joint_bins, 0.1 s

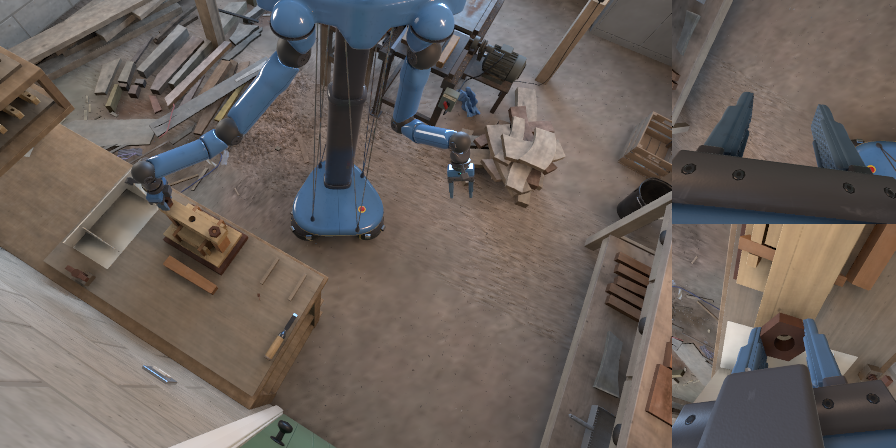R joints 55 47 54 -1 -100 -144, 425 -722 1074, 0 -2 -100, 100 -3 0, 39. L joints 34 -5 134 4 -97 133, 419 420 1118, 49 24 -84, -16 -92 -35, 60. Torso joints 831. Base. Camera 1107 -162 2443, -39 6 -92, 3 100 5

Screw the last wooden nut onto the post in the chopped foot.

128 129 125 129 128 126 1 128 128 128 128 128 128 162 128 128 128 128
